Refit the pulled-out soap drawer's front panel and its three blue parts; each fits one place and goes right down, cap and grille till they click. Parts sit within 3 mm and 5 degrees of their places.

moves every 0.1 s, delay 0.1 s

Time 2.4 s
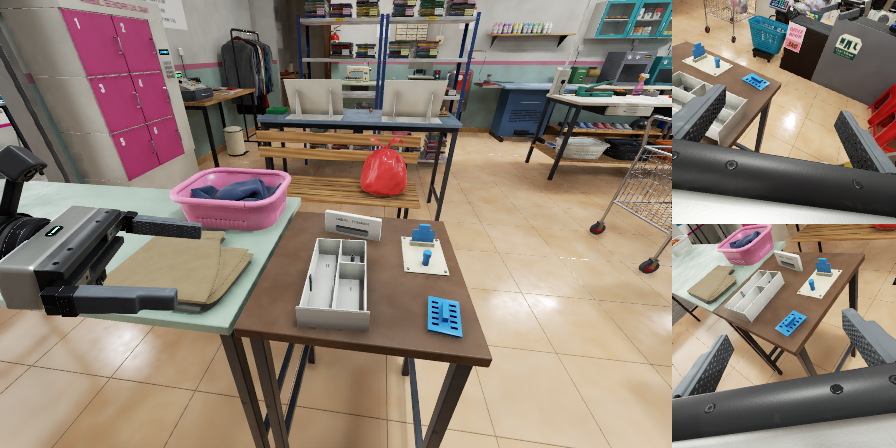C531 R606552303443535574581513557110e628528191 L463549310595524520520500402110e404592255 E515531

hold
B504500503
B515500511
B529501522
B542501532
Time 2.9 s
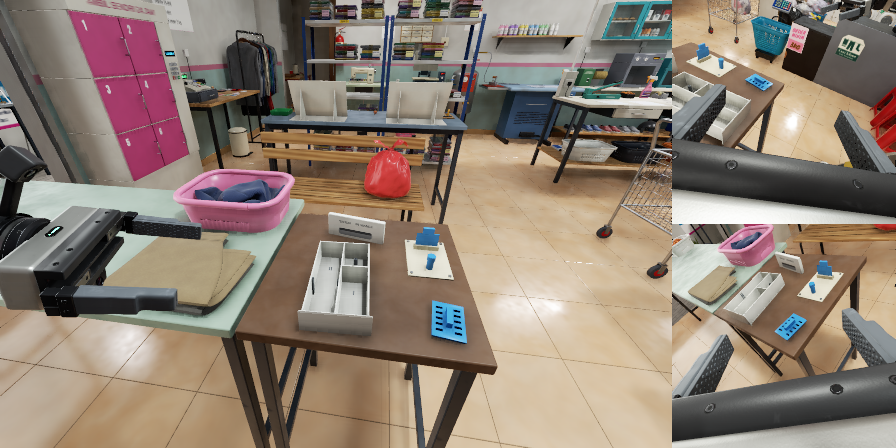C531 R604554311441534573580513559110e628530197 L460551315595524522522500403110e402594258 E515531

R499501503 B551502538
B557502542
L499500500 B558502544
L499500500 B556502543
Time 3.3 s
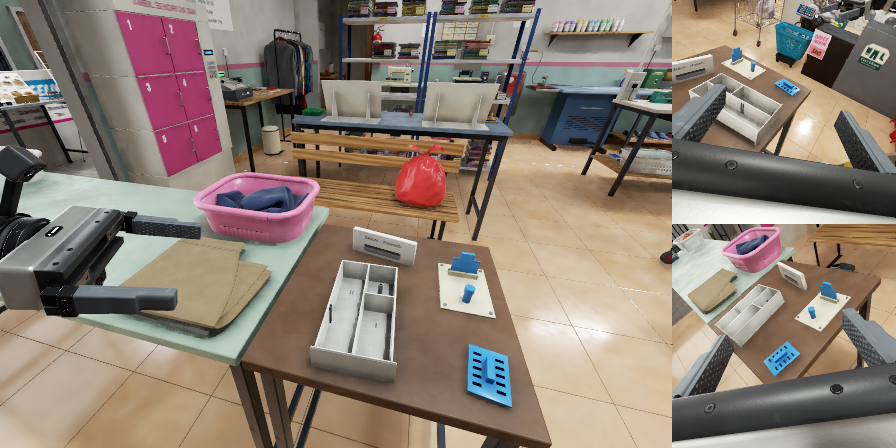C531 R605552309442535574581513557110e628528197 L462548315595524520521500402110e403592260 E515531

B549502537
B539501530
R500499498 L500500499 B527501521
B513500510
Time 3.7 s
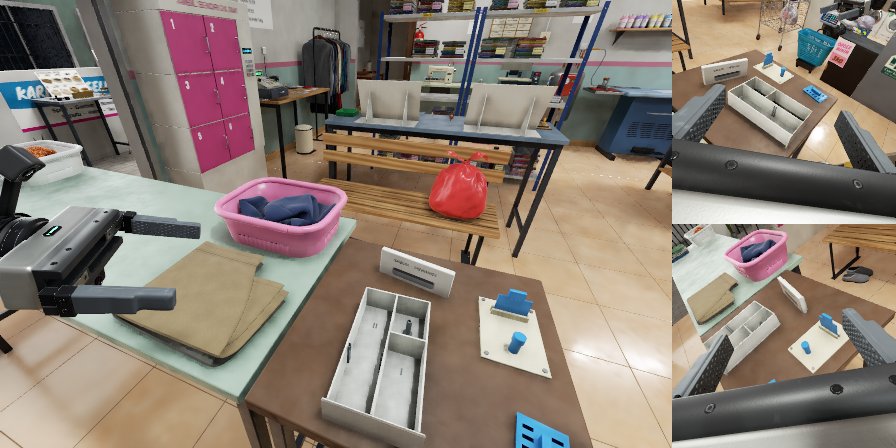C531 R601553309442535574581513557110e623529194 L458549315595524520520500402110e399593259 E515531

R500499498 L500499499
hold
hold
hold
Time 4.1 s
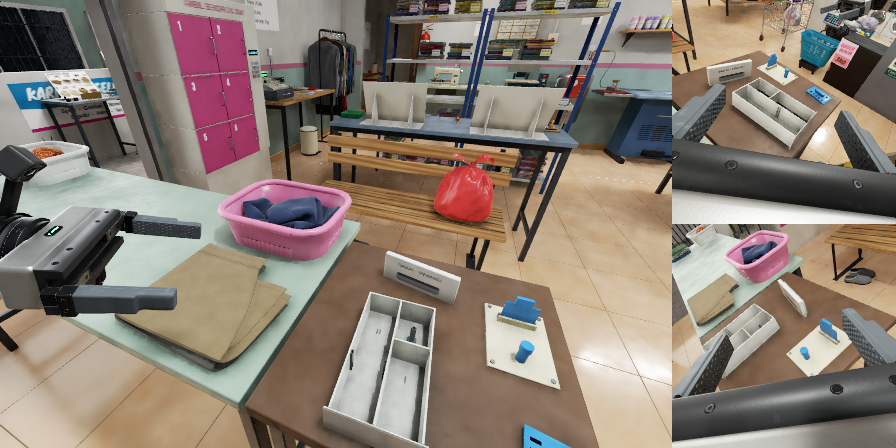C531 R604553306442535574581513557110e626530194 L460550312595524520520500402110e402594257 E515531

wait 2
E496502
E476511
E446526
E418540
